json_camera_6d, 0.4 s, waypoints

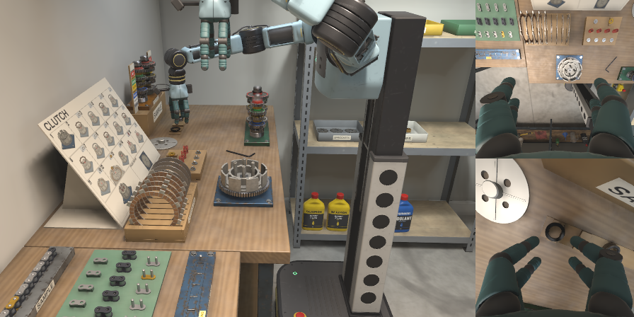R -219 -154 1538, 0 91 42, -34 -40 85, 44, tips 19 -30 131, 19 30 131, -19 30 131, -19 -30 131. L -46 -221 896, 1 91 42, 5 -42 91, 112, tips 19 66 131, 19 -66 131, -19 -66 131, -19 66 131. Base. Camera 561, 0 -91 -42
{"right": {"position": [-0.219, -0.154, 1.538], "rotation": [-0.940, 0.148, -0.307, -0.341, -0.396, 0.853], "gripper": 0.044, "thumb": [0.019, -0.030, 0.131], "index": [0.019, 0.030, 0.131], "middle": [-0.019, 0.030, 0.131], "ring": [-0.019, -0.030, 0.131]}, "left": {"position": [-0.046, -0.221, 0.896], "rotation": [-0.999, -0.014, 0.046, 0.047, -0.419, 0.907], "gripper": 0.112, "thumb": [0.019, 0.066, 0.131], "index": [0.019, -0.066, 0.131], "middle": [-0.019, -0.066, 0.131], "ring": [-0.019, 0.066, 0.131]}, "base": [0.000, 0.000, 0.000]}

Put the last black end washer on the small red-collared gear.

{"right": {"position": [-0.221, -0.122, 1.554], "rotation": [-0.940, 0.148, -0.308, -0.342, -0.396, 0.852], "gripper": 0.044, "thumb": [0.020, -0.030, 0.130], "index": [0.019, 0.030, 0.130], "middle": [-0.019, 0.030, 0.131], "ring": [-0.019, -0.030, 0.131]}, "left": {"position": [-0.046, -0.221, 0.896], "rotation": [-0.999, -0.015, 0.045, 0.047, -0.418, 0.907], "gripper": 0.112, "thumb": [0.019, 0.066, 0.131], "index": [0.019, -0.066, 0.131], "middle": [-0.019, -0.066, 0.131], "ring": [-0.019, 0.066, 0.131]}, "base": [0.001, 0.000, 0.000]}
